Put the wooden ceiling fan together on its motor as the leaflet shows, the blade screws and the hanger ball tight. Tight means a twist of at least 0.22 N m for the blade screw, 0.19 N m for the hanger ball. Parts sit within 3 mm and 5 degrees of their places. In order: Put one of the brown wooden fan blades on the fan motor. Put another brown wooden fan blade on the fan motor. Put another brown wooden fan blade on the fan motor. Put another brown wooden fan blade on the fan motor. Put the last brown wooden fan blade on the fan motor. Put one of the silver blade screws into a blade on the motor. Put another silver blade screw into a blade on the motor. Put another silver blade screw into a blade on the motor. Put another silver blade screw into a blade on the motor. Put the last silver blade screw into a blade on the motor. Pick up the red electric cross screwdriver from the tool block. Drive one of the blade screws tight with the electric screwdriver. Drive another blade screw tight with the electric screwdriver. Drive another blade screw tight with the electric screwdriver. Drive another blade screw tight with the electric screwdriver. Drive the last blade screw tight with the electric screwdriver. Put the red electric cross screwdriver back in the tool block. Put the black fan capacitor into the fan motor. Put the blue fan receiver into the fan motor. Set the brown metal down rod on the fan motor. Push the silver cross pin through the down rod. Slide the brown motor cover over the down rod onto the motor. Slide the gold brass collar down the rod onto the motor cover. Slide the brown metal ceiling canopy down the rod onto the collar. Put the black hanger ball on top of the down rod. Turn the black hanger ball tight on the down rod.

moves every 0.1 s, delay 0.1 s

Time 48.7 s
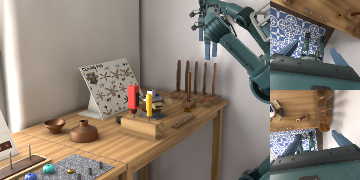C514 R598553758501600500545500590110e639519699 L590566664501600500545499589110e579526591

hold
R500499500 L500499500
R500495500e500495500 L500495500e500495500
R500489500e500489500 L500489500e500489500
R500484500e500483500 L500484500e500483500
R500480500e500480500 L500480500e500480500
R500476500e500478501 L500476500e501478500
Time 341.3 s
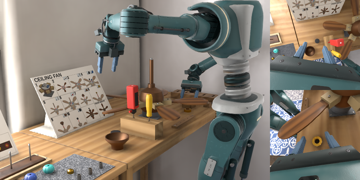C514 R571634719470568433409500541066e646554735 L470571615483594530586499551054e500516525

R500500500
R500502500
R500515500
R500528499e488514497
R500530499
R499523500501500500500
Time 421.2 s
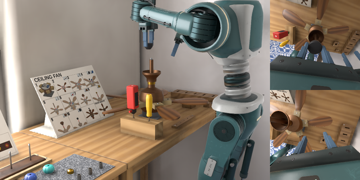C514 R551571736466594505516500599056e644530742 L519553700501600501556499583044e508508626

hold
hold
hold
L500514500
L500527500
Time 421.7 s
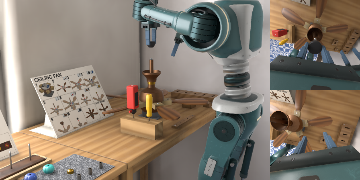C514 R551571736466594505516500599056e644530742 L521552701501600501556499583044e509507627

L500530500
L500524500499500500500e499509501
L500516500
L501509500
L500508500
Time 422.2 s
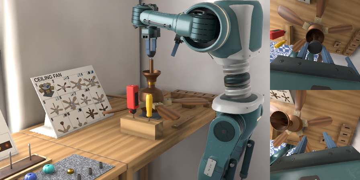C514 R551571736466594505516500599056e644530742 L521565701501600500556499583044e507513627

L500508500
hold
L500503500
hold
L499503500
L499503500500504500500
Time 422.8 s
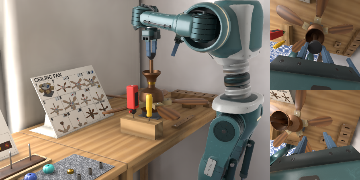C514 R551571736466594505516500599056e644530742 L521567701501600500556499583044e507515627

L499503500500523500500
L500503500500543500500
L500503500500554500500e499502499
L500503500500555500500
L500503500500556499500
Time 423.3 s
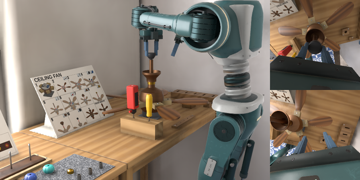C514 R551571736466594505516500599056e644530742 L521567701501600501594499534044e507515627

L500503500500556499500e500501501
L500503500500557500500
L500503500500555500500
L500503500500556500500
L500503500499556500500e501501501
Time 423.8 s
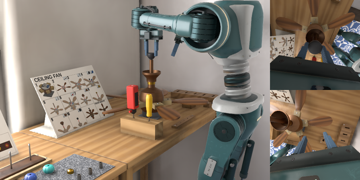C514 R552571736466594505516500599056e644530742 L521567701501600501578500438044e507516627

L500503500499555500500
L500503500500556500500
L500503500500557500500
L499503500500556500500e500500501
L500503500499556500500
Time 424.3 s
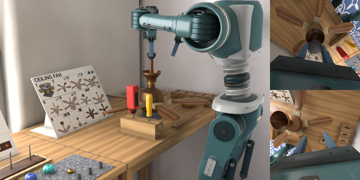C514 R551571736466594505516500599056e644530742 L521567701501600501488501401044e507517627

L500503500500557500500
L500503500500556500500
L499503500499556500500e501501501
L500503500499555500500
L500503500500552500500
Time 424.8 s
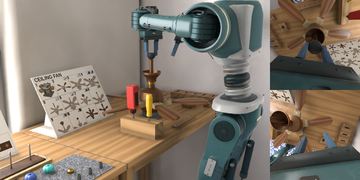C514 R551571736466594505516500599056e644530742 L521567701501600501409501459044e507517627

L500503500500533500500
L499503500
L499503500500503500500
hold
hold
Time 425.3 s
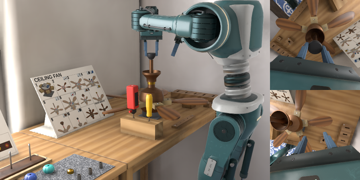C514 R552571736466594505516500599056e644530742 L521567701501600501400501497044e507518627

L500503500499500500514
hold
L500503500500500500500
hold
L500499500500496500500
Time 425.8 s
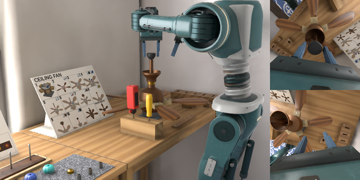C514 R551571736466594505516500599056e644530742 L521568701501600500400501497058e507519627

L500500500500479500500e500496500
L500500500500460500500
L500500500500450501500
L500500500500448500500
L500500500500448500500e500498500
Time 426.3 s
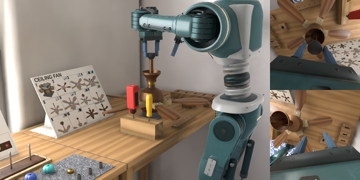C514 R551571736466594505516500599056e644530742 L521568701501600501418501442058e507518627

L500500500500447500500
L500500500500448500500
L500500500500448500500e500499500
L500500500499448500500
L500500500500447500500
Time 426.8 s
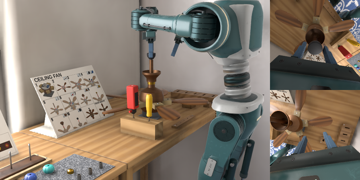C514 R551571736466594505516500599056e644530742 L521568701501600501501501400058e507517627

L500500500500448500500e500498500
L500500500500448500500
L500500500500448500500
L500500500500448500500e500496500
L500500500499448500500
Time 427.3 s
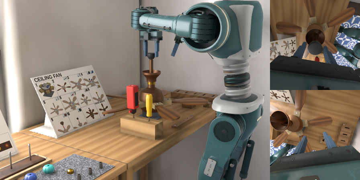C514 R551571736466594505516500599056e644530742 L521568701501600501583499444058e507517627

L500500500499448500500
L500500500500449500500
L500500500500448501500
L500500500500448500500e500497500
L500500500500447500500
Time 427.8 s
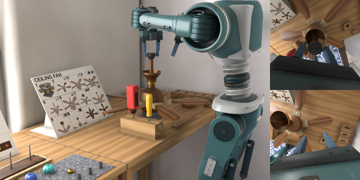C514 R551571736466594505516500599056e644530742 L521568701501600500593499536058e507516627

L499500500500448500500
L500500500500449500500e500497499
L500500500500448500500
L500500500500447500500
L500500500500448500500
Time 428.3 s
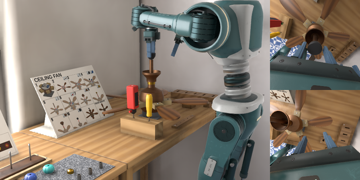C514 R551571736466594505516500599056e644530742 L521568701501600500523499597058e507515627

L500500500500448500500e500496499
L500500500500448500500
L500500500500451501500
L500500500500469500500
L500500500500489500500
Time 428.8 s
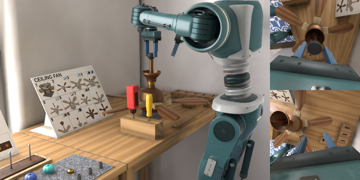C514 R551571736466594505516500599056e644530742 L521568701501600501442500581058e507514627

hold
hold
L501500500500500500460
L501500500500500500460
L500500500500500500460
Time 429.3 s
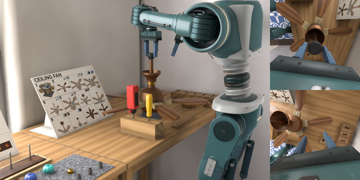C514 R551571736466594505516500599056e644530742 L521568701501600501434500575048e507514627

L500500500500500500460
L500500500500500500490
L500500500500500500490
L500500500500512500490
L500500500500533500500e500500500
L500500500500548500500
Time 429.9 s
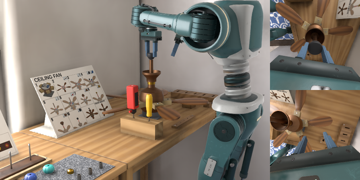C514 R551571736466594505516500599056e644530742 L521568701501600501439500579044e507514627

L500500500500552500500
L500500500500552500500e500501500
L499500500500553500500
L500500500500553500500
L500500500500553500500
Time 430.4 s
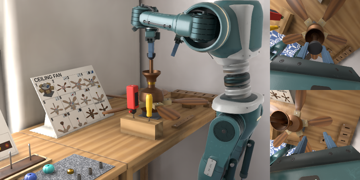C514 R551571736466594505516500599056e644530742 L521568701501600501527499596043e507515627

L500500500500553500500e500501500
L500500500500553500500
L500500500500554500500
L500500500500554500500e501498502
L500500500500553500500
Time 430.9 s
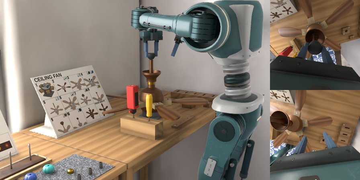C514 R551571736466594505516500599056e644530742 L521568701501600501595499531043e507517627

L500500500500553500500
L500500500500553500500
L500500500500553500500
L500500500500553500500e500500500
L500500500500553500500
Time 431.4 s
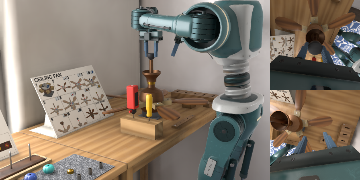C514 R551571736466594505516500599056e644530742 L521568701501600501579499438043e507517627

L500500500500554500500
L500500500500553500500e500501500
L500500500500553500500
L500500500500553500500
L500500500500553500500e500498499
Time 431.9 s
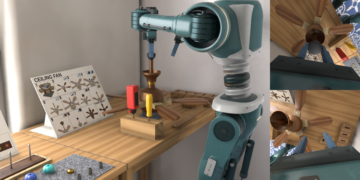C514 R551571736466594505516500599056e644530742 L521568701501600501493501400043e507518627

L500500500500553500500
L500500500500554500500
L500500500500553500500
L500500500500541500500
L500500500500520500500
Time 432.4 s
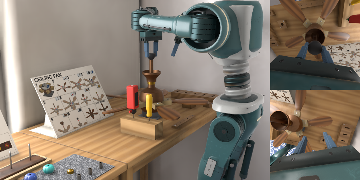C514 R551571736466594505516500599056e644530742 L521568701501600501413501451043e507518627

L500500500500505500500
hold
hold
L500500500500500500515
hold
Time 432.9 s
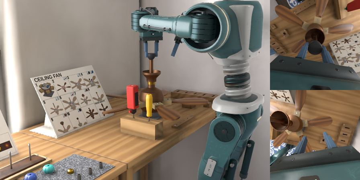C514 R551571736466594505516500599056e644530742 L521568701501600501406501467043e507519627

hold
hold
L500500500500488500500e500496500
L500500500500468500500
L500500500500453500500
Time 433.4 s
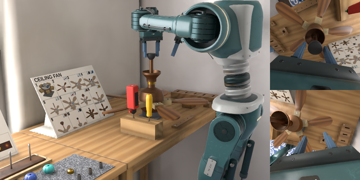C514 R551571736466594505516500599056e644530742 L521568701501600501410501455058e507518627

L500501500500447500500
L500500500500447500500e500498500
L500500500500448500500
L500500500500447500500
L500500500500447500500e500497499
